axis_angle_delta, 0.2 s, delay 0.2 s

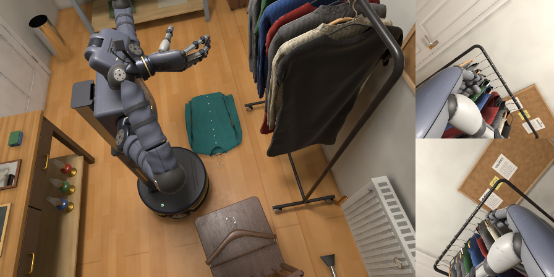R 367 -134 1620, 59 81 1, 81 -59 -3, 96, tips 15 -12 123, 21 106 124, 4 106 125, -13 107 122, -28 104 102. L 319 435 1620, 68 -73 3, -73 -67 10, 92, tips 15 12 123, 19 -106 124, 4 -85 123, -13 -92 122, -28 -99 105. Camera 388 -767 2151, -3 48 -88, 98 -16 -12

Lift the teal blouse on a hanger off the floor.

right position: 0.0 0.0 0.0
left position: 0.0 0.0 0.0; gripper: 7.2; thumb: 0.0 0.0 0.0; index: -0.4 0.0 0.0; middle: 0.2 4.2 -4.5; ring: 0.3 5.2 -5.5; little: 0.7 6.0 -4.4
